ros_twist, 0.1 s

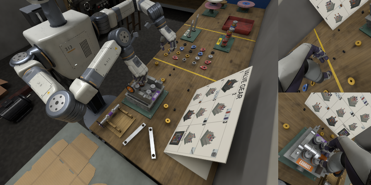R 465 68 158, -16 -8 -98, 98 11 -17, 11, tips 15 34 124, 23 60 125, 6 60 125, -10 43 56, -22 42 51. L 449 382 137, 0 0 -100, -100 -1 0, 33, tips 15 -23 125, 24 -71 126, 6 -70 125, -10 -40 66, -22 -39 60. Camera 766 -271 657, -40 44 -80, 80 60 -6

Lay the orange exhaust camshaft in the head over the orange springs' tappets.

right_twist: {linear: {x: -0.013, y: 0.020, z: -0.029}, angular: {x: 0.00, y: 0.04, z: -0.15}}
right_gripper: {position: 0.000}
right_thumb: {thumb_x: 0.000, thumb_y: 0.000, thumb_z: 0.000}
right_index: {index_x: 0.000, index_y: 0.000, index_z: 0.000}
right_middle: {middle_x: 0.000, middle_y: 0.000, middle_z: 0.000}
right_ring: {ring_x: 0.000, ring_y: 0.000, ring_z: 0.000}
right_little: {little_x: 0.000, little_y: 0.000, little_z: 0.000}
left_twist: {linear: {x: 0.000, y: 0.000, z: 0.000}, angular: {x: 0.00, y: 0.00, z: 0.00}}
left_gripper: {position: 0.033}
left_thumb: {thumb_x: 0.000, thumb_y: 0.000, thumb_z: 0.000}
left_index: {index_x: 0.000, index_y: 0.000, index_z: 0.000}
left_middle: {middle_x: 0.000, middle_y: 0.000, middle_z: 0.000}
left_ring: {ring_x: 0.000, ring_y: 0.000, ring_z: 0.000}
left_little: {little_x: 0.000, little_y: 0.000, little_z: 0.000}
